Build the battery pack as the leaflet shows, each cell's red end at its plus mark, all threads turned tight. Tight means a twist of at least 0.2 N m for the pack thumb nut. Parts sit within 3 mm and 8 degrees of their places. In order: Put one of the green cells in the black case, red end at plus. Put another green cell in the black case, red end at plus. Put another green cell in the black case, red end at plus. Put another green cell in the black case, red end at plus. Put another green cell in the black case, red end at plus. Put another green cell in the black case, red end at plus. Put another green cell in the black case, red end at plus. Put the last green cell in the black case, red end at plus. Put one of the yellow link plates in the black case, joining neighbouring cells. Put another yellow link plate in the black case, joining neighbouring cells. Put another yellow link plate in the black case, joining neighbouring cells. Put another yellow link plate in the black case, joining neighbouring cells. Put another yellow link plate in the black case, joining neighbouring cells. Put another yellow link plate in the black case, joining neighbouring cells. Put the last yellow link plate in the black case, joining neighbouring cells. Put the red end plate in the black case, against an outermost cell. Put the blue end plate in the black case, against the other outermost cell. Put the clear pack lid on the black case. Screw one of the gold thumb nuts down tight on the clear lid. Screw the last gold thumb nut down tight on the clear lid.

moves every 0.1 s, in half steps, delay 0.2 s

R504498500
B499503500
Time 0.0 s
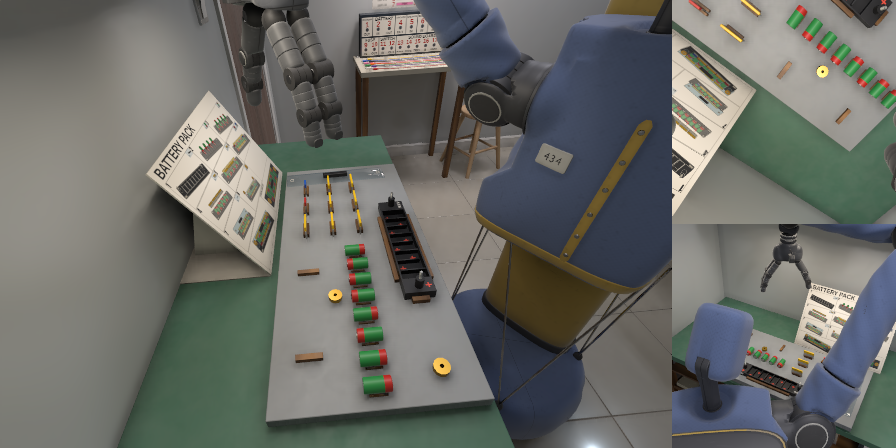C540 R480538359501600500562500422152t500408677i515590678m485590678e509456466

B497511498
B495522496
R509494495 B492533495
B490543493
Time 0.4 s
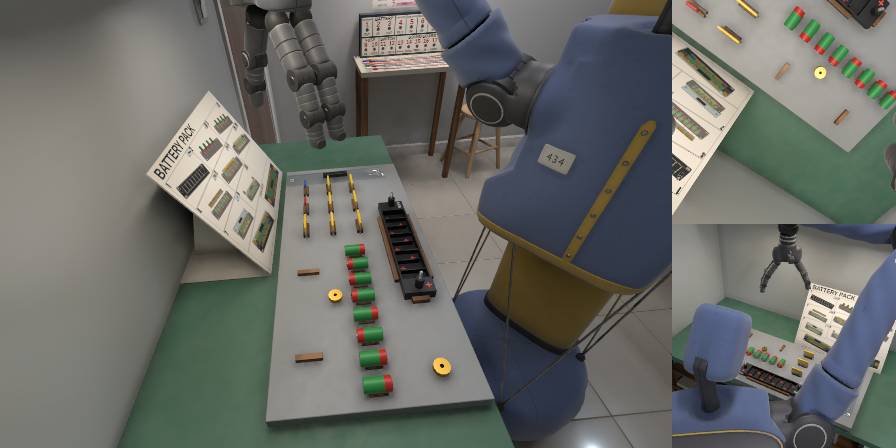C540 R482539359501600500562499421152t500408677i515590678m485590678e510456465

B488551492
B486557491
B485561490
B485564489
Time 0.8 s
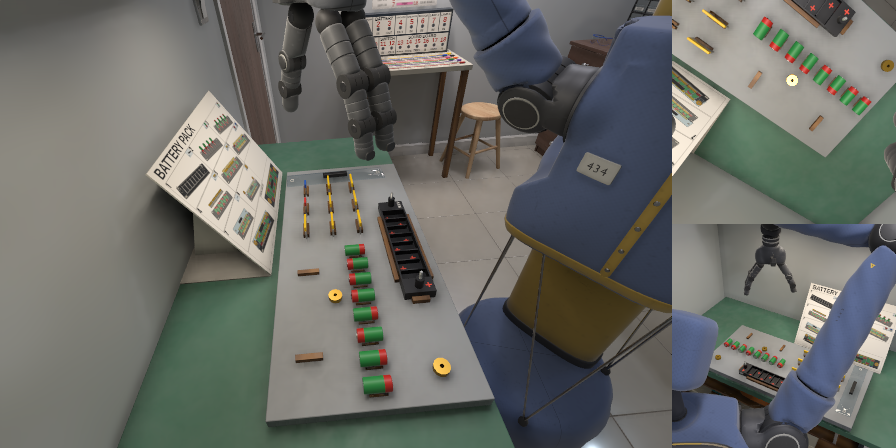C540 R497538349501600500560499420152t500408677i515590678m485590678e526455456

B485565489
B485563490
B486559491
B487553492
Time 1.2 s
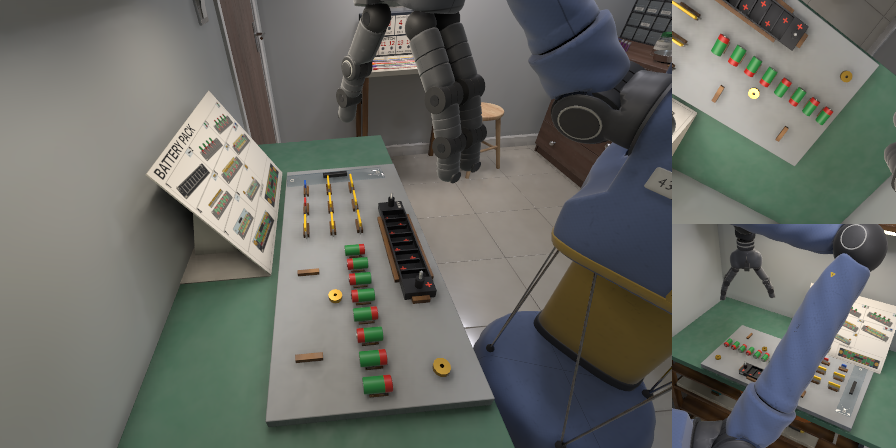C540 R517538336501600500558499418152t500408677i515590678m485590678e549456443

B489545493
B491536494
B494526496
B497515498
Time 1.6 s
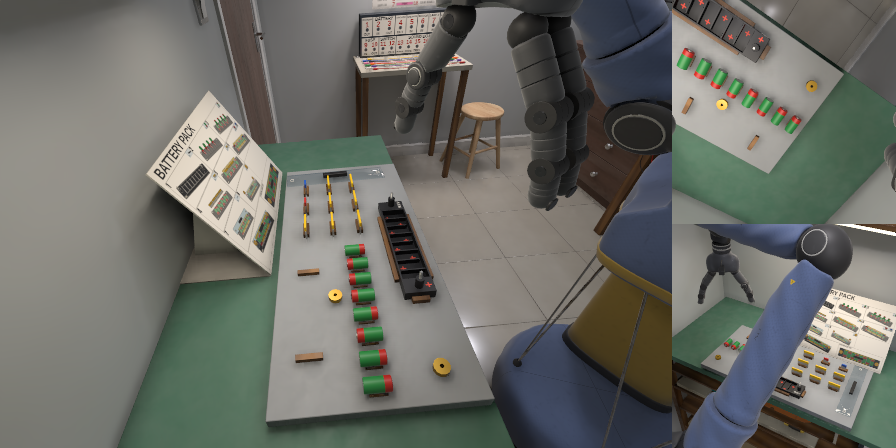C540 R533538326501600500556500417152t500408677i515590678m485590678e568456431

hold
hold
hold
hold
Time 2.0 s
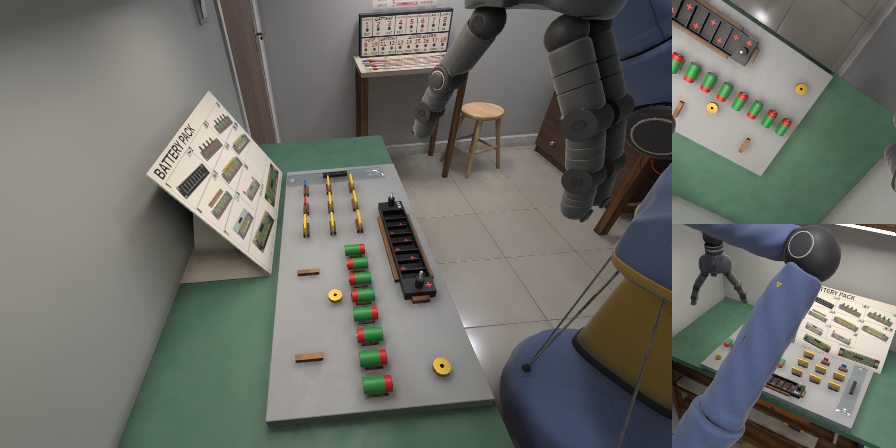C540 R536538323501600500555499417152t500408677i515590678m485590678e574456427

hold
hold
hold
hold
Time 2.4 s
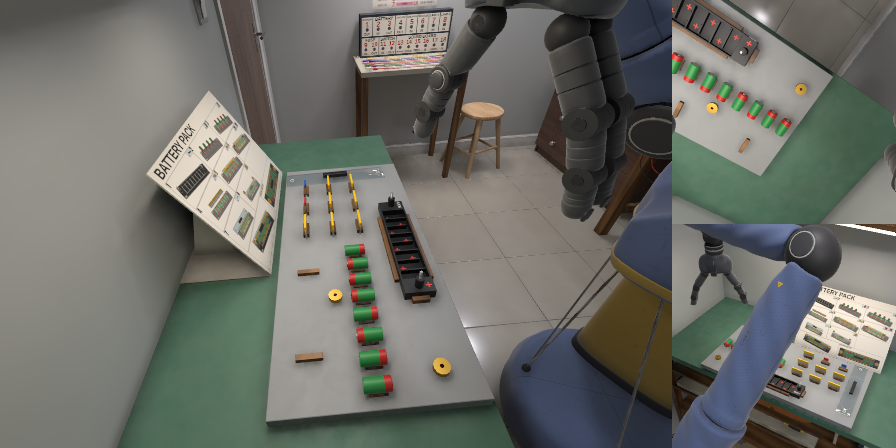C540 R537538323501600500555500417152t500408677i515590678m485590678e574456426

hold
hold
hold
hold
hold
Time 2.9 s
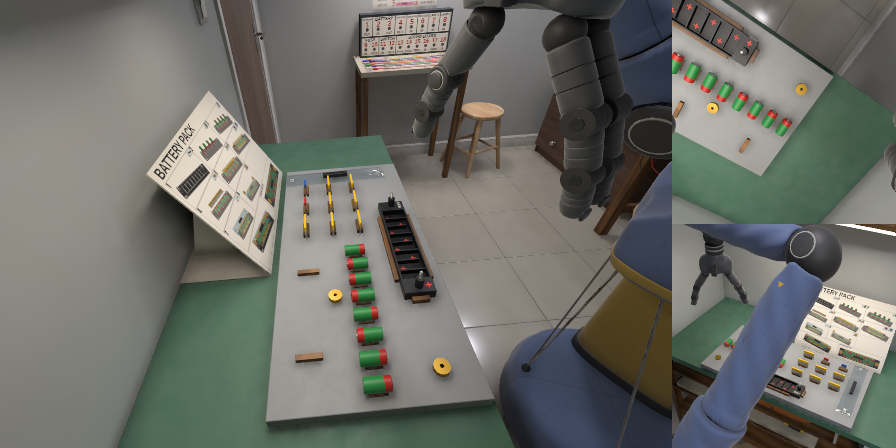C540 R536538323501600500555499417152t500408677i515590678m485590678e574456426

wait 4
R502490500500498500500
R500490502500494500500t500504500i500496500m500496500
R492510503502486498500t500512500i500488500m500488500
R481536506502476496500
R473560507505466494500t500510499i500489499m500489499
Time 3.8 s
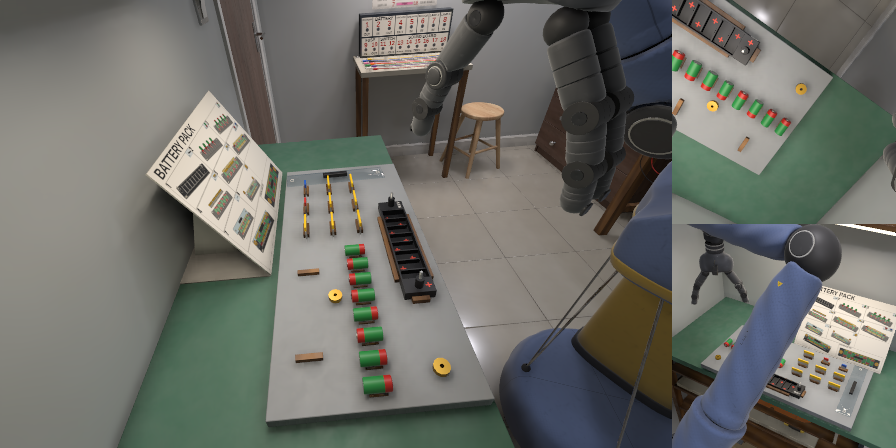C540 R536538323501600500558499419152t500411677i515588678m485588678e575455426

R471574511505462494500t500508499i500490499m500490499
R469578511505460494500t500507500i500489500m500489500
R469576511505458494500t500506500i500488500m500488500
R471576511507458495500t500506500i500487500m500487500e464526476
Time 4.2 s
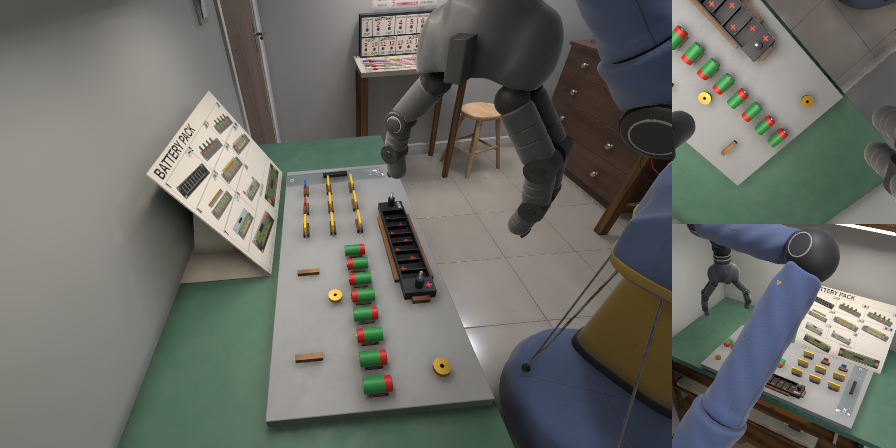C540 R529554326506600505579498439123t500425676i515571678m485571678e568459423

R471578511506458497500t500507500i500488500m500488500e458534476
R469578511506460497500t500508500i500488500m500488500e456538477
R469578511506460497500t500508500i500488500m500488500e456540475
R469578511508458499500t500509500i500488497m500488497e454544475
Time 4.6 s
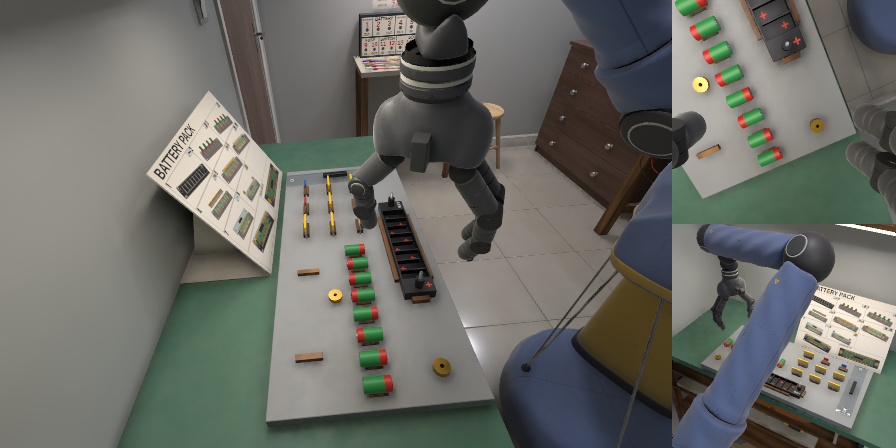C540 R522571328508599511594496466100t500433677i515556678m485556678e561465418

R471576511508458499500t500509500i500488491m500488491e456544475
R471576511508458499500t500510500i500487485m500487485e458546476
R471576511508460501500t500510500i500488485m500488485e460546476
R471578511508460501500t500510497i500496493m500496493e460546478
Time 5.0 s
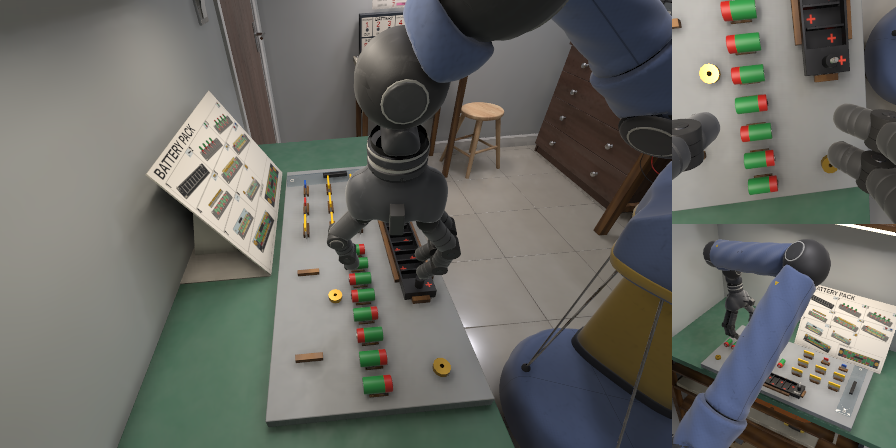C540 R514589331505598519600495497073t500444677i515540670m485540670e552474412

R473572509508462501500t500512490i500497496m500497496e464544478
R479558508506468501500t500512485e472536483
R485540505504478502500t500512485e481528490
R494516501502488502500t500510495i500496498m500496498
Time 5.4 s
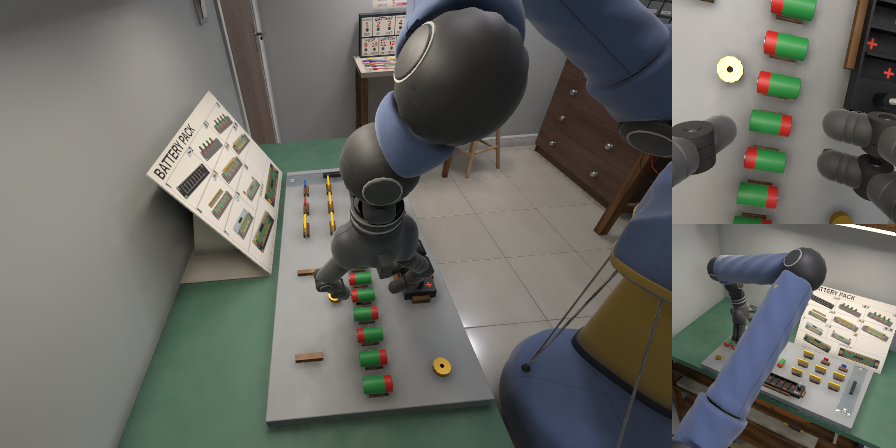C540 R508605334500597525597493525052t500459668i515533661m485533661e545483407

R500504500t500497503i500499500m500499500
Rt500499499
Rt500500497i500500501m500500501
Rt500507496i500495498m500495498
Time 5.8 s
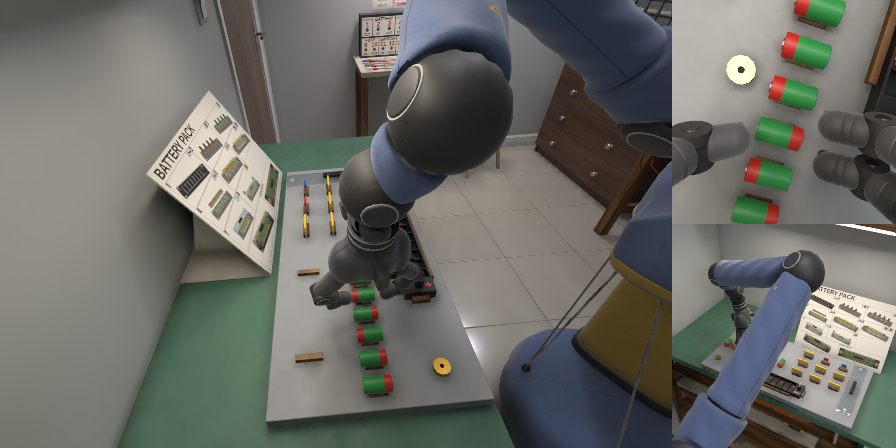C540 R507607334498597526595494530046t500463664i515531660m485531660e544484407

Rt500501498i500501500m500501500
R504494498t500500499
R506492499
hold
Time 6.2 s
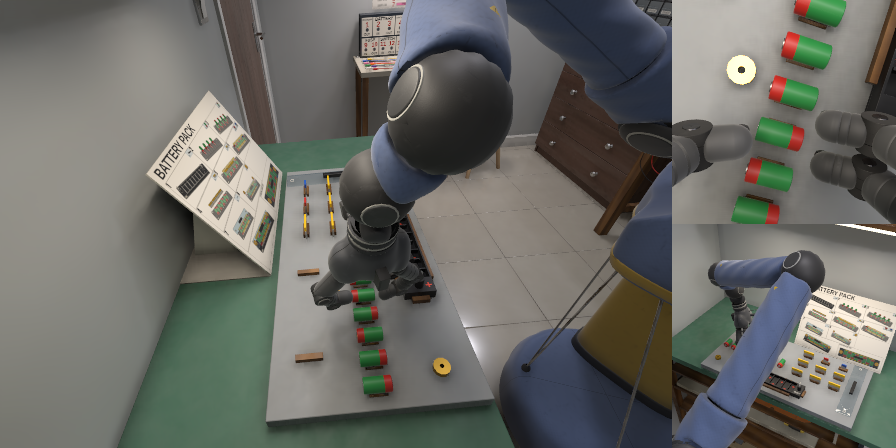C540 R507607334498597526595494530042t500466659i515531660m485531660e544484407

hold
hold
R502516498
R500536498500502500500
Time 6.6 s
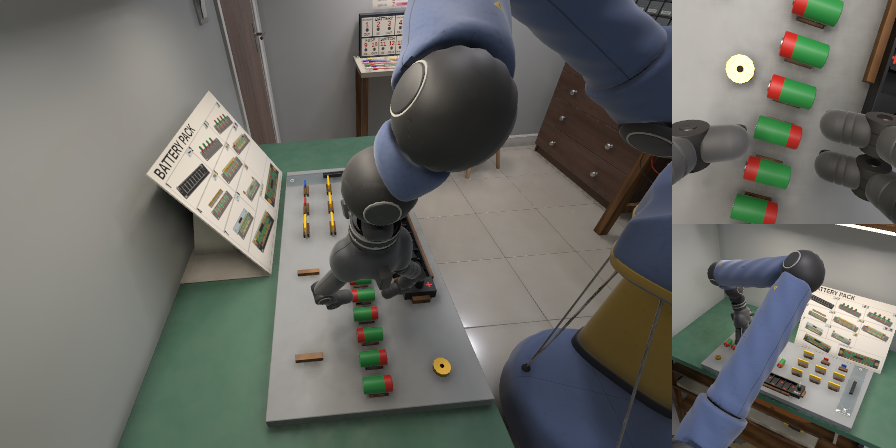C540 R507607334498597526595494530044t500466659i515532660m485532660e544484407

R500542498e478532496
R502536500t500506500i500496500m500496500
R504522500i500495500m500495500
R504506498t500506500i500495500m500495500
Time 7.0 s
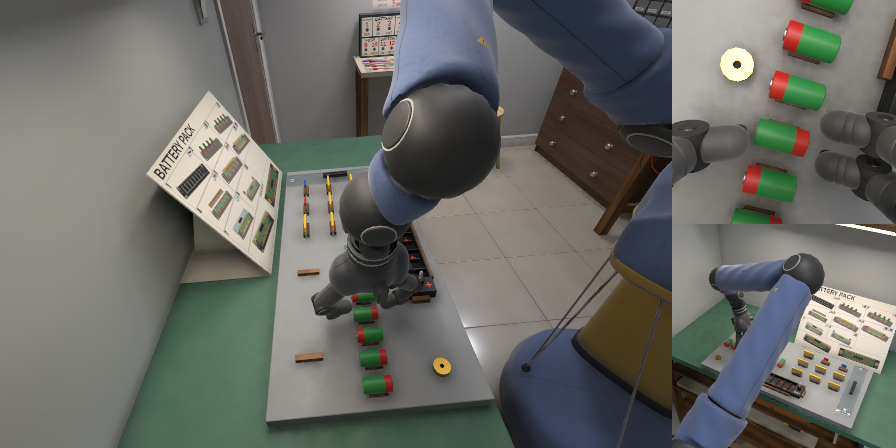C540 R507615333499597526596494529042t500467659i515532660m485532660e541488406

Rt500501500i500499500m500499500
Rt500502498i500497499m500497499
R502498500t500508496i500494497m500493497
Rt500513493i500489495m500488495
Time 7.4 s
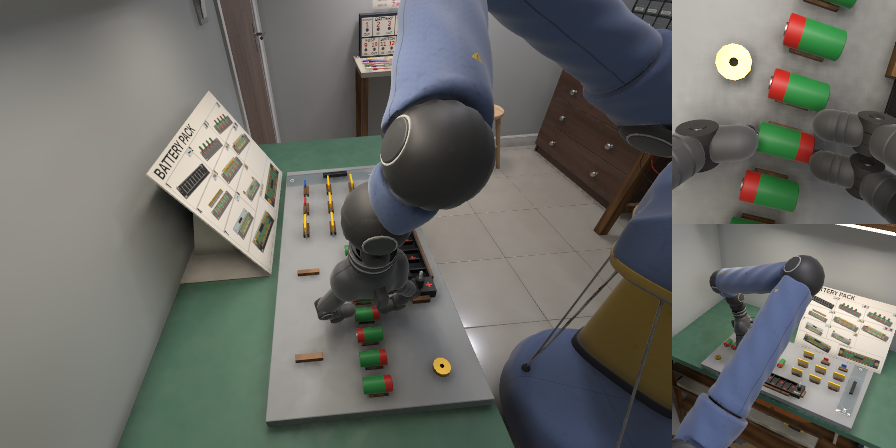C540 R507616333498597526596494529034t500471659i515528660m485528660e541489405

R502492500t500512495i500492497m500489496
R506472503i500495499m500487496
R513448507t500509497m500487495
R532430523t500506498i500501502m500488495
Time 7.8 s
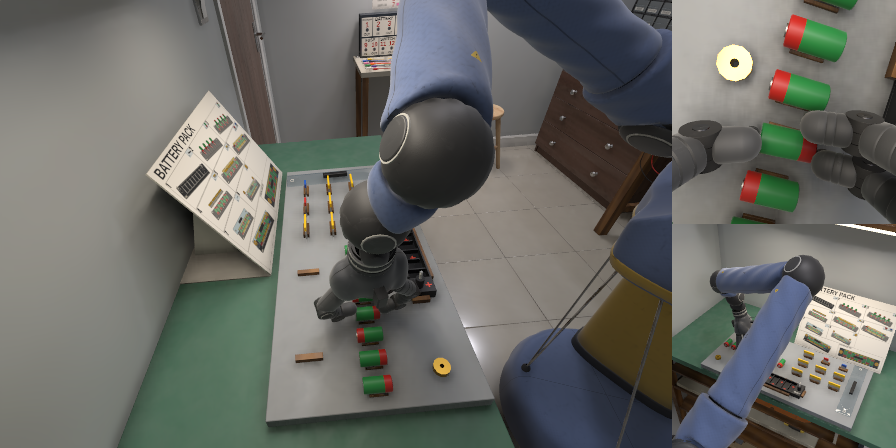C540 R507615334499597526596494529027t500474658i515518656m485531662e542488406

R552428539t500504498i500503501m500489495
R567444553t500502499i500504502m500491496e540454558
R576468562t500501499i500504502m500492497e540462562
R578496562t500500499i500504501m500493497e536470558
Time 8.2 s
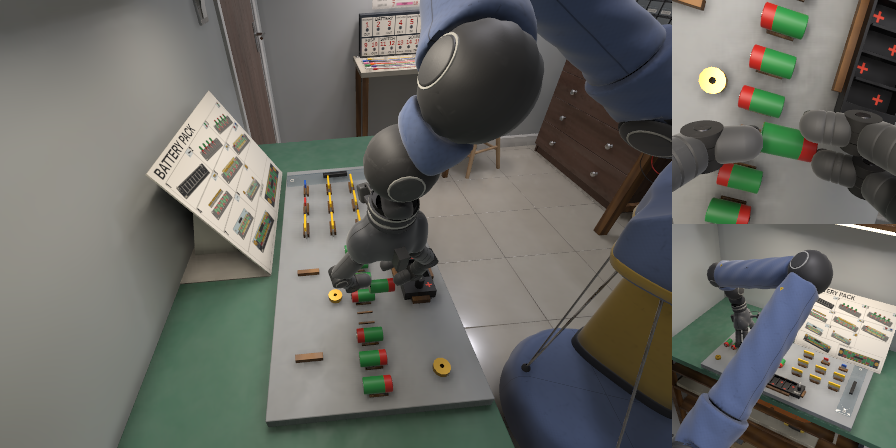C540 R515602340498597525596495529028t500474659i515520658m485530661e547481413

R573518558i500503501m500495498e529478547
R550534539t500501499e507498527
R526542519
R509530507t500503499m500495498
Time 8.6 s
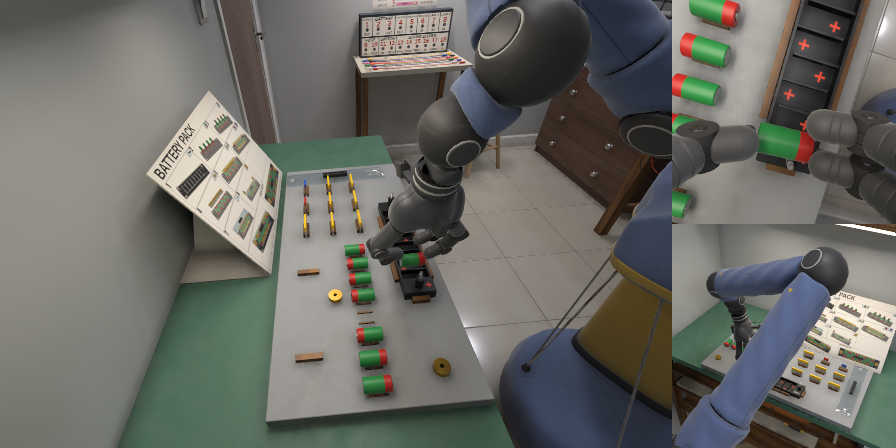C540 R531604353497597526595495529031t500472659i515524659m485528660e555473427

Ri500499500
Rt500504499m500494498
hold
R502500498
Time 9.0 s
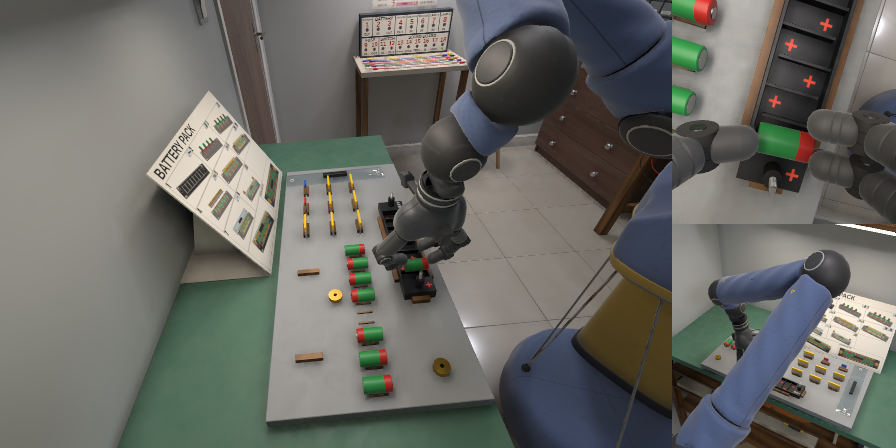C540 R532608354498597526596494529031t500472659i515524659m485528660e554475427

R502514498500504500500
R502526500500508502500
R502528500
R502522500t500503499m500495498
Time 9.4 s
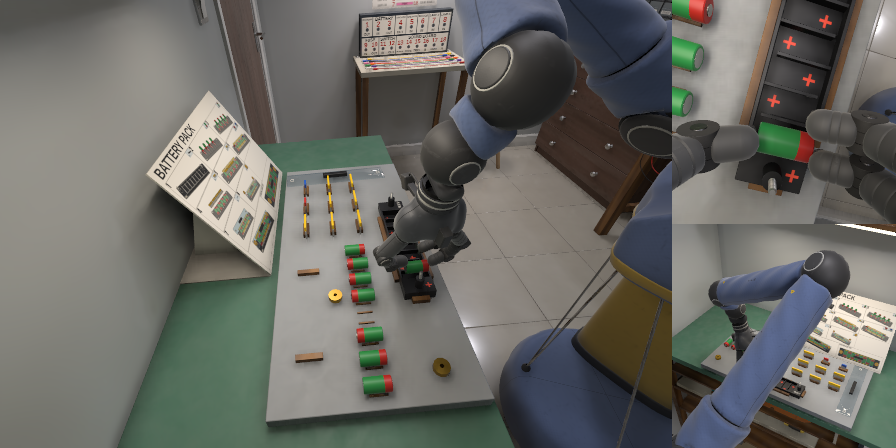C540 R532611354499597526596494527031t500472659i515523659m485528661e553476426

R502510500t500501500m500498500
R502502500t500499500i500501500m500501500
Rt500498500i500503500m500503500
Rt500496500i500504500m500504500
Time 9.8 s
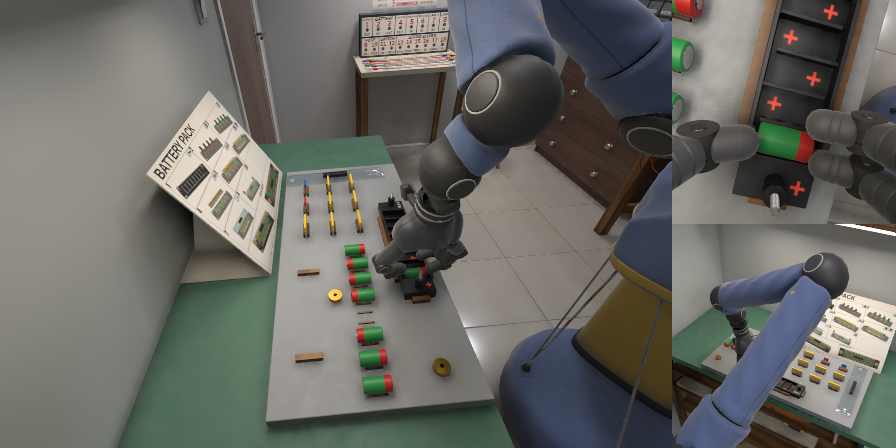C540 R532615354499597526597495525031t500472659i515523659m485528661e551478425

Rt500494500i500508501m500505500
Rm500503500
Rt500497499m500501499
hold
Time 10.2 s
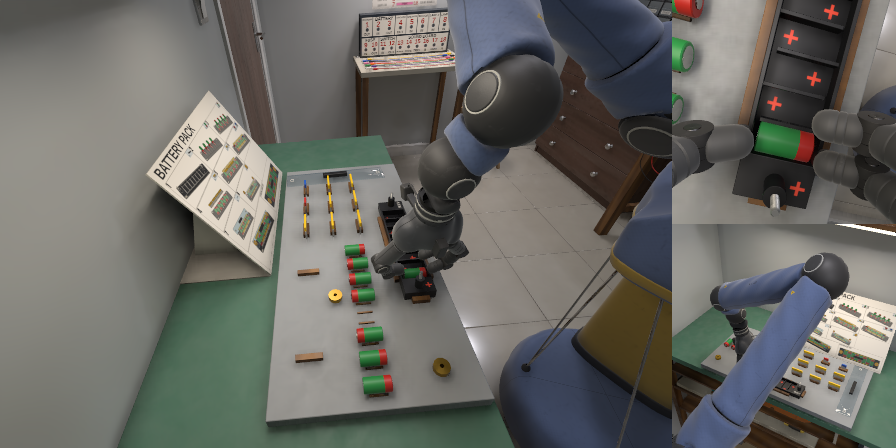C540 R532615354499597526597495525040t500467659i515529660m485532661e551478425

hold
R501474494498502500500i500501500
R496450483496504500500
R486442458488510497500
R475452433482514496500e493510507
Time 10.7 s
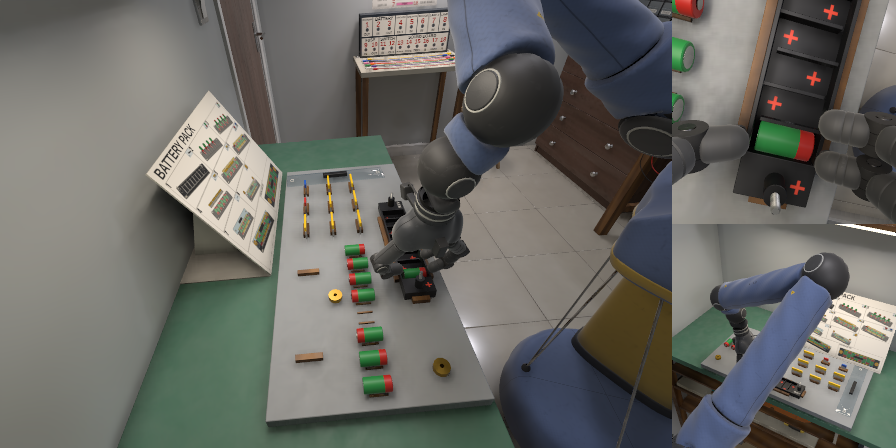C540 R531614354499597525597495525044t500466658i515532660m485532660e552478426

R466474418478518496500t500501500
R463492412474522495500
R461500410474522497500
R463500408472520499500
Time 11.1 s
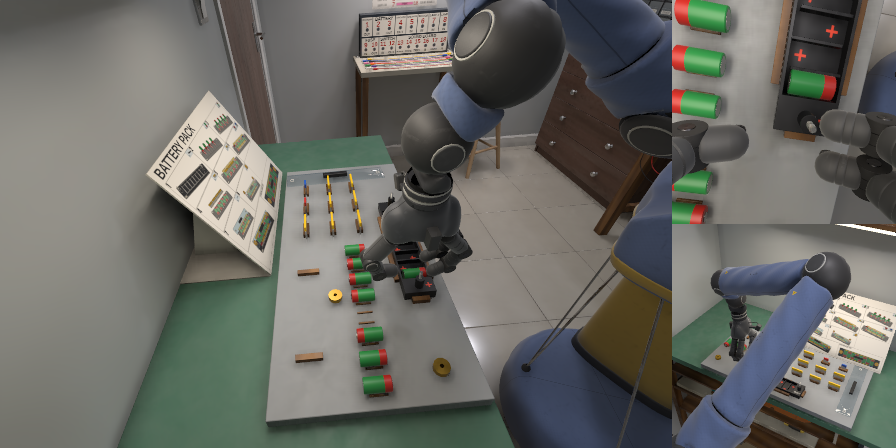C540 R526604341503599514599495516044t500465658i515532660m485532660e552478426

R465502406472522499500e467550507
R465502408472522501500e467552507
R463506410472522503500e467550505
R466508414472520503500e469548505
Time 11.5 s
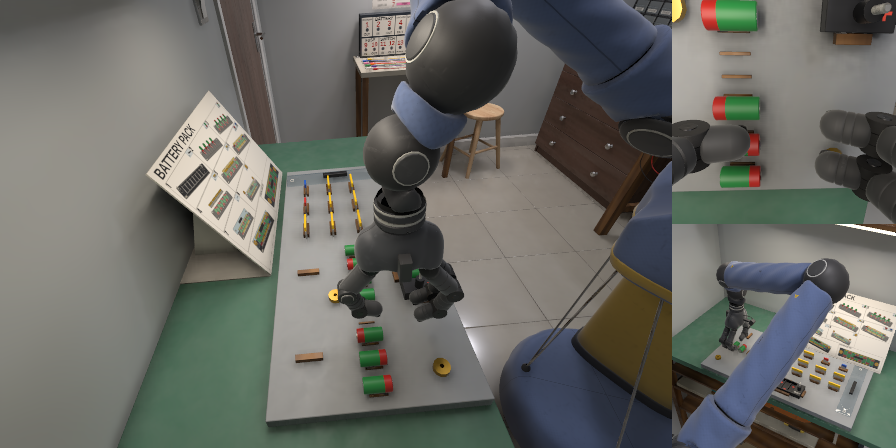C540 R517605320506600495600494501043t500466658i515532660m485532660e546485425

R476518435478514504500e474546503
R488526463486510503500
R498518484
R500506496
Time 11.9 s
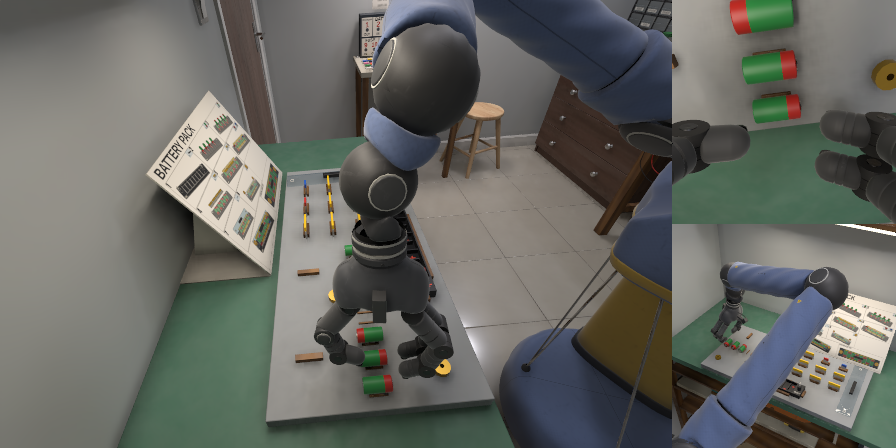C540 R510608303503597477599494488043t500466658i515532660m485532660e540493423

hold
hold
R504510498
R504522498
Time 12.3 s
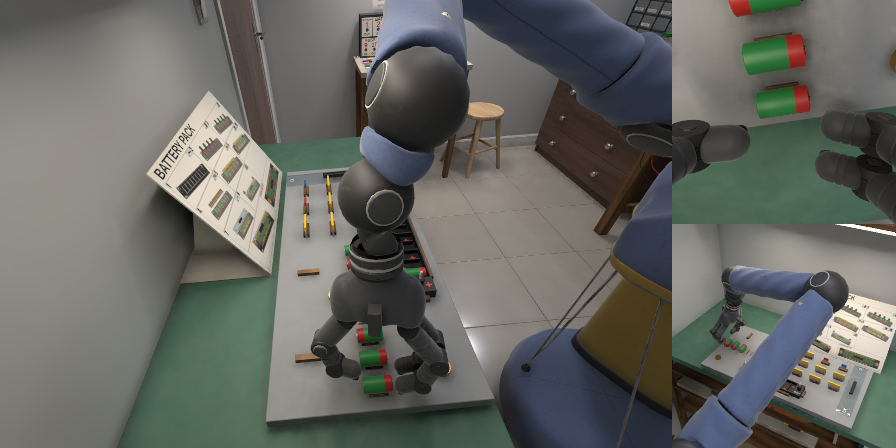C540 R509610301502597475599494486043t500466658i515532660m485532660e539496424

R502526500500502502500
R502520500t500505500i500496500m500496500
R502512500t500506500i500495500m500495500
Ri500495500
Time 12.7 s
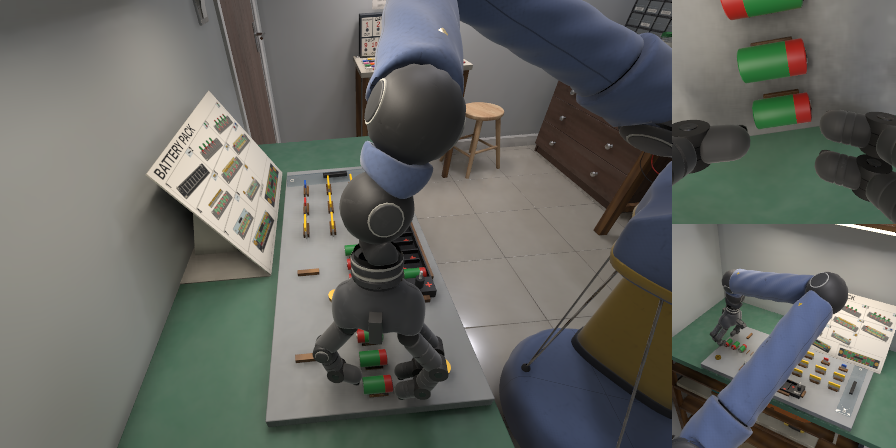C540 R509614300502597474599495485043t500466658i515532660m485532660e538498423

Rt500503500i500495500m500495500
Rt500500499i500498499m500498499
Rt500507497i500493497m500494498
Rt500512494i500489495m500491496
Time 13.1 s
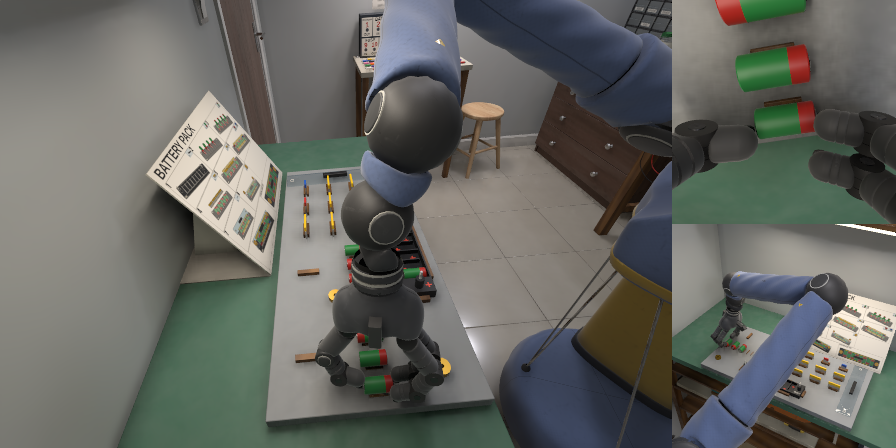C540 R509616301501597474599495485034t500471659i515528660m485527660e537498423

R504494500m500492497
R506476505t500512495i500487495m500494498
R509456515t500509496i500487495m500498500
R518450544t500507497i500488495m500501501e517494554
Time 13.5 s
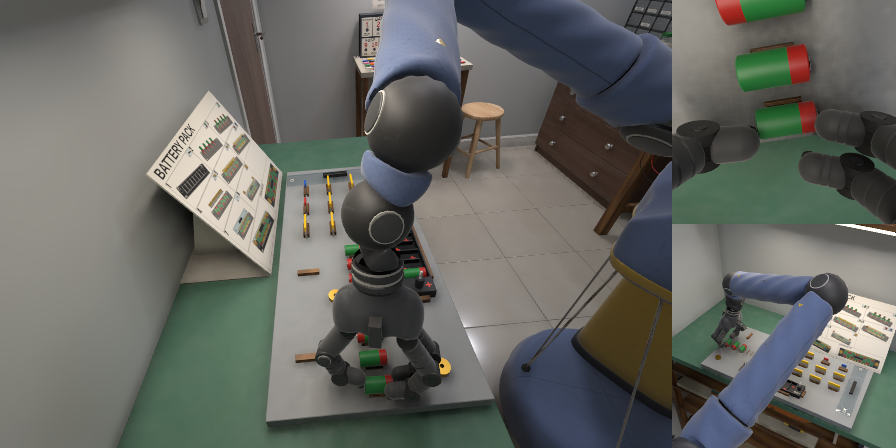C540 R509616301501597474599495485028t500474658i515530661m485519656e538498424

R527458571t500505498i500489496m500503502
R531474588t500503499i500491497m500504502
R533486592t500501499i500492497m500504502
R535492594t500500499i500493497m500504501
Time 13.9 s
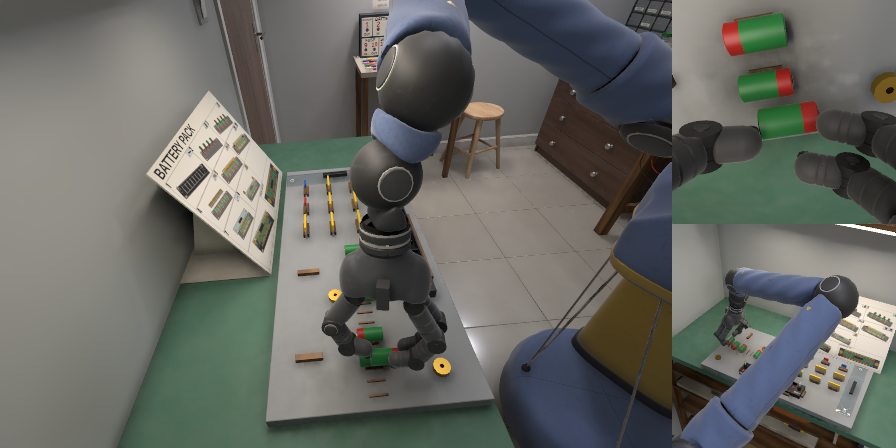C540 R512608310501596474599495485027t500474658i515530661m485519657e542496434

R535492596m500503501e526530597
R535490594t500501500i500495498m500503501e528538597
R535492594502500498500
R535492594t500503499m500501500
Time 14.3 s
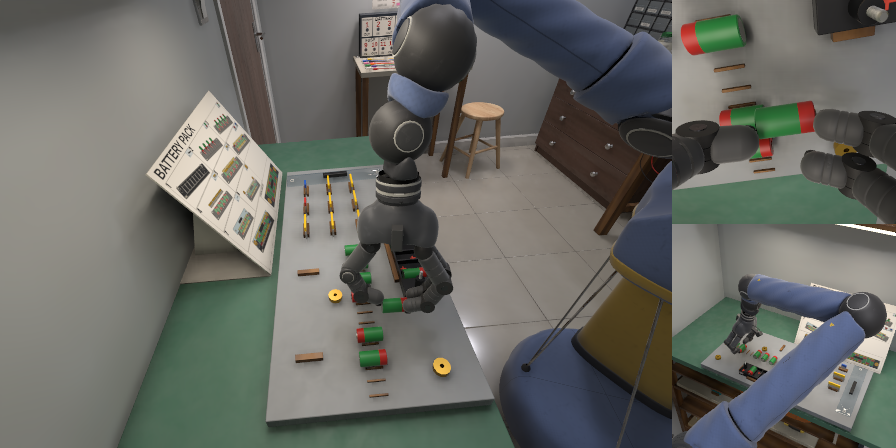C540 R520605332501596473599495485031t500472658i515528660m485523659e550502461

R535490594m500499500
R535494594t500504498i500495498
R531502588t500505498e534568582
R524516563i500494498m500499500
